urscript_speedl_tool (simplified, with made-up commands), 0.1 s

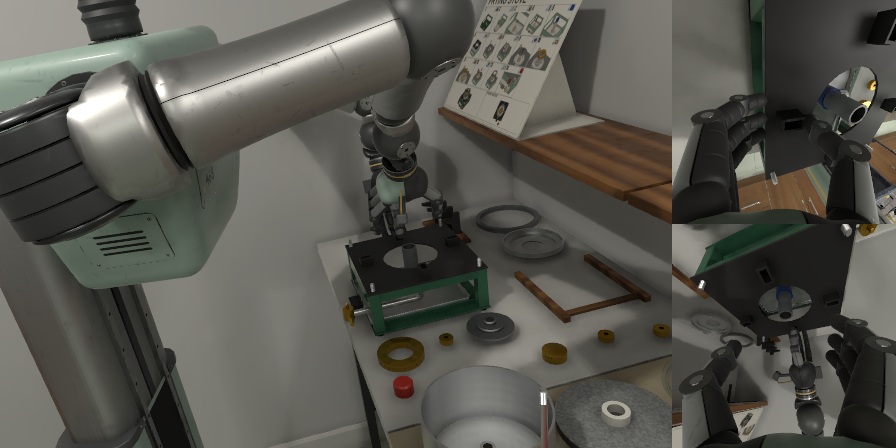R 69 413 977, 4 83 55, -100 -1 8, 99, tips 0 -59 145, 23 58 147, 0 58 147, -23 58 147. L 55 529 1170, 6 94 -35, 16 -35 -92, 39, tips 0 29 146, 23 -27 146, 0 -27 146, -23 -27 146. Base. Camera 1448, -7 38 92, 99 17 0

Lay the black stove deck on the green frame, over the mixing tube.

right: speedl(in_tool([0.000, 0.000, 0.000, 0.00, 0.00, 0.00]), a=5)
right: rq_move(54)
right: set_thumb([0.000, 0.000, 0.000])
right: set_index([0.000, 0.000, 0.000])
right: set_middle([0.000, 0.000, 0.000])
right: set_ring([0.000, 0.000, 0.000])
left: speedl(in_tool([0.000, 0.000, 0.000, 0.00, 0.00, 0.00]), a=5)
left: rq_move(174)
left: set_thumb([0.000, 0.000, 0.000])
left: set_index([0.000, -0.010, -0.010])
left: set_middle([0.000, -0.011, -0.010])
left: set_ring([0.000, -0.010, -0.010])
set_base([0.000, 0.000, 0.00])
